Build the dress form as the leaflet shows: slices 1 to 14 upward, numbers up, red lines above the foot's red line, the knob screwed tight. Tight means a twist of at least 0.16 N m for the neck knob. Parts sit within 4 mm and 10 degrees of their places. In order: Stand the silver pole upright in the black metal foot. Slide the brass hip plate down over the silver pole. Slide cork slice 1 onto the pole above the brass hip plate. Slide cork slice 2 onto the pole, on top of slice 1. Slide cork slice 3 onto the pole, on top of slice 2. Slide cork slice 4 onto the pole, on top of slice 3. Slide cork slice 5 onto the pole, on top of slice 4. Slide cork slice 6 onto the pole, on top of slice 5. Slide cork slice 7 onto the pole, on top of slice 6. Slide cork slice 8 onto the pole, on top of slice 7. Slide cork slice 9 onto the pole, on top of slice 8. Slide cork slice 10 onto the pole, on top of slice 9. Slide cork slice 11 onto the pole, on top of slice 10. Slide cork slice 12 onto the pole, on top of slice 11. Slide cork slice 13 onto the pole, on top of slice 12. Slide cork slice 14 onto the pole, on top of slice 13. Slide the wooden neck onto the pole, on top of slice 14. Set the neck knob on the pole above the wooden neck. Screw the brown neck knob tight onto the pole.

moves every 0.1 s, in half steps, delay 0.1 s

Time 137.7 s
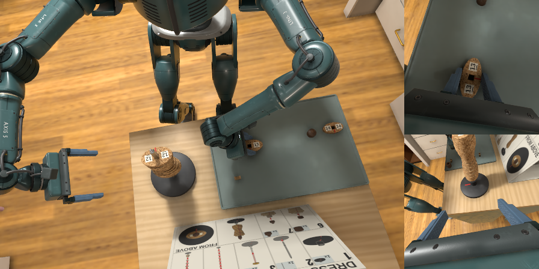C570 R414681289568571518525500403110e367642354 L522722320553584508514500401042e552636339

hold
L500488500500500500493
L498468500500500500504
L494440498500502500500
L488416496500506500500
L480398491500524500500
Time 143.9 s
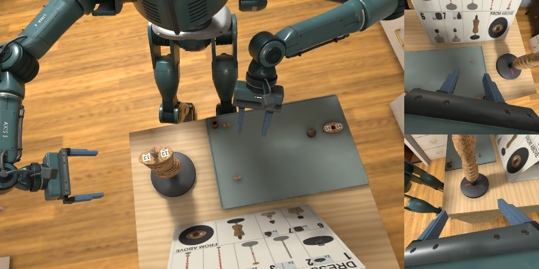C570 R414681289568571518525500403110e367641354 L520671314493583445401498511051e592624374

L619548532502416498500e519524531
L617550532502416498500
L615552532502416498500
L615554532502414498500
L613556532500414498500
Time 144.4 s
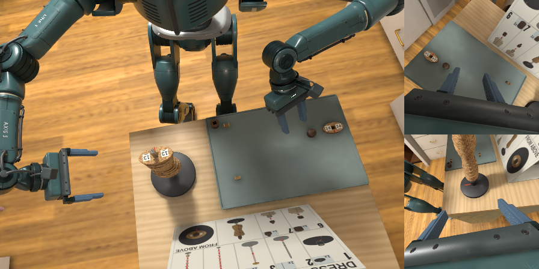C570 R414681289568571518525500403110e367642354 L552684322533584457422498438051e598631383

L609556532500416498500
L605558531500416500500e506514514
L601562529500418500500e504510510
L591560527500424500500e502510504
L577556524502434500500
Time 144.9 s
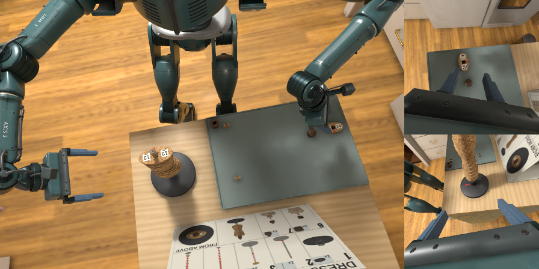C570 R414681289568571518525500403110e367641354 L580700330553584493488499401051e600636388

L555548518500454500500
L534540511500478500500
L518526505
L506512500
L500502500
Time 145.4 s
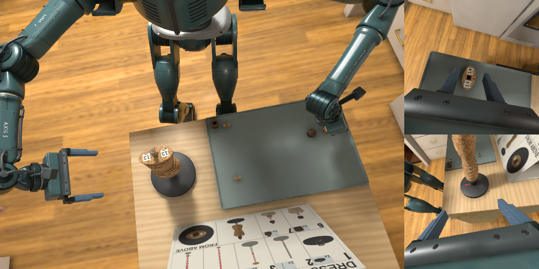C570 R414681289568571518525500403110e367641354 L591711334553585509517500401051e600639388

hold
hold
L500522500500500500496
L500544500
L498550500
L498542500
